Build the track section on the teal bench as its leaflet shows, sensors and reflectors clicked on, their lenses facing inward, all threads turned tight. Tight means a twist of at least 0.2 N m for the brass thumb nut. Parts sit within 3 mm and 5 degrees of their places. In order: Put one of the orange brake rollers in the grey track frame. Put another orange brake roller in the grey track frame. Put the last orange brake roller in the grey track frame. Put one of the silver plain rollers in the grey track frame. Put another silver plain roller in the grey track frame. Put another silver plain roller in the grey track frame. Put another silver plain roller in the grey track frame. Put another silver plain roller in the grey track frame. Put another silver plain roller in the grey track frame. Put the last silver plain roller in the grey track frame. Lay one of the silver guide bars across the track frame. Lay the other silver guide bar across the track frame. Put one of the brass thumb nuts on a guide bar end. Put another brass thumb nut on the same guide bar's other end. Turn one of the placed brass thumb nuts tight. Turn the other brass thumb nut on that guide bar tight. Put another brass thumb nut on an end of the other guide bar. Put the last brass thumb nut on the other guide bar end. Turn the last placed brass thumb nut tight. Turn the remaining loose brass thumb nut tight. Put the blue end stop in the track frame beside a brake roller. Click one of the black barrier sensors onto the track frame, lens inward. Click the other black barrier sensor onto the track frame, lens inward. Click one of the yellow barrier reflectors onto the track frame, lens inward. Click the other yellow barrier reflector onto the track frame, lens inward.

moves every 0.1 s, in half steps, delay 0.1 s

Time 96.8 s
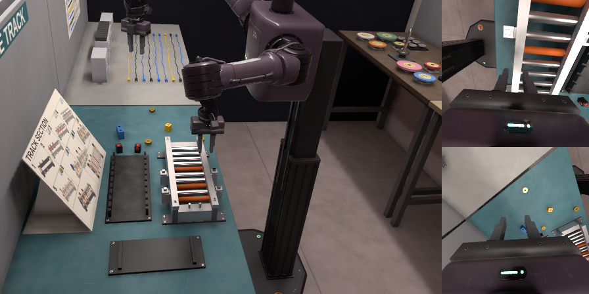C532 R424656669500600500594500465040e493572694 L501702568500600499401500483030e493604501

L494496599e458496603
L494496599e469502598
L493494601e477486607
L495496601e486488605
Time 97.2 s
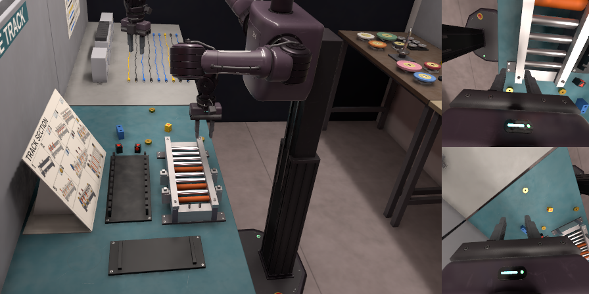C532 R424656669500600500594500465040e494572694 L499702590501600499401500483040e485602525

L494500599e494500595
L495520594
Re494500495 L494542582e505544577
L496560554e508554556
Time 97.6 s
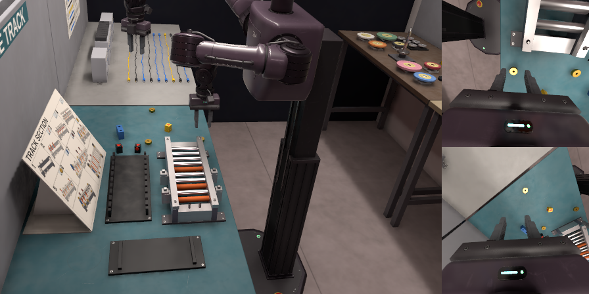C532 R424656669500600500594500465040e494572694 L497706612501600499401501483040e485607546

L500568527
L501554509
L501534502e505534504
L500518497e504532495
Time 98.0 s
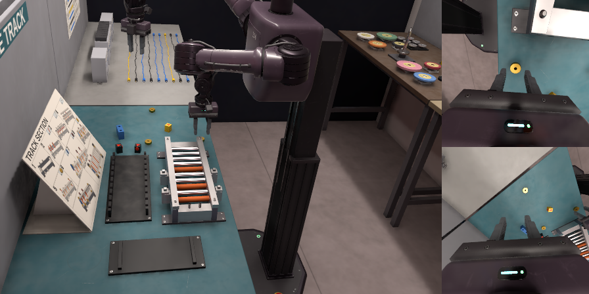C532 R424656669500600500594500465040e494572694 L497718616501600499401500483040e486616551

L502508496501500502500e501518492
Le500508497
hold
hold
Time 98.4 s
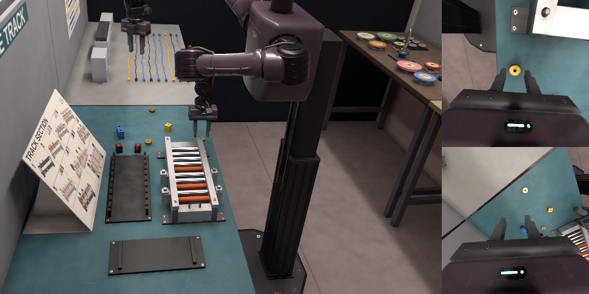C532 R424657669500600500594500465040e494572694 L497719615500600500401500483040e487618550

L503500498
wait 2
L503516498
L503532498500500500478e507532503
L503528498
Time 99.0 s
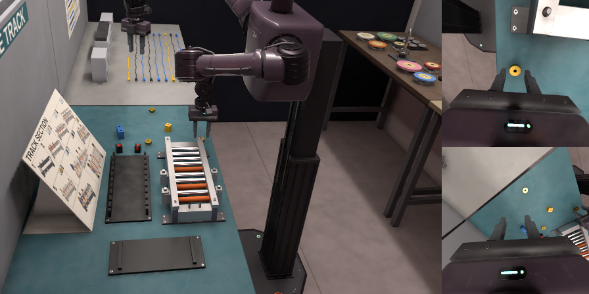C532 R424656669500600500594500465040e494572694 L497722615500600500401500483040e487622550

L503516498
L503508498
hold
hold
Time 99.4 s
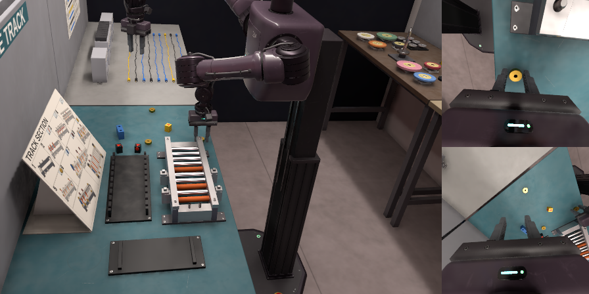C532 R424656669500600500594500465040e494572694 L497725615500600500401500483026e488623550

hold
hold
R505508489500496500500 L502482499
R507524475500490500500 L502462496500500500490
R512546455500480500500 L500434490500498500500
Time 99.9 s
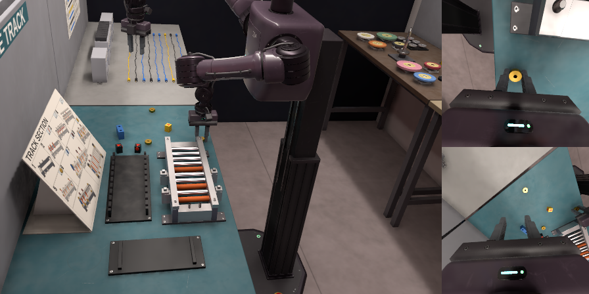C532 R425657669500600500594500466040e493572694 L497724615500600500401500483026e487623550

R517562437501472502500e473532492 L497412478500490500500e486450470
R519576426500468503500e464546491 L489412449500476500500e485428447
R518582421498468501500e461548483 L482426419500462500500e490414426
R518584419500466500500e457552474 L477450398500450500500e498438404
